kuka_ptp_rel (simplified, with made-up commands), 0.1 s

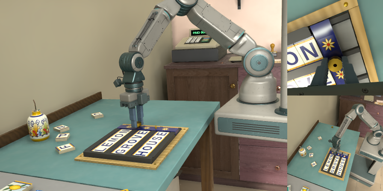R joints -19 43 42 102 -37 50 -94, 399 388 42, 0 0 -100, -14 -99 0, 25. Torso joints 561. Base. Camera -226 1309 398, 52 -82 -22, -85 -52 -8

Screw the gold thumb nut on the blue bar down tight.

PTP_REL {A1 -1.82, A2 -0.91, A3 -2.70, A4 0.04, A5 2.43, A6 -0.91, A7 9.79}
GRIP(0.0)
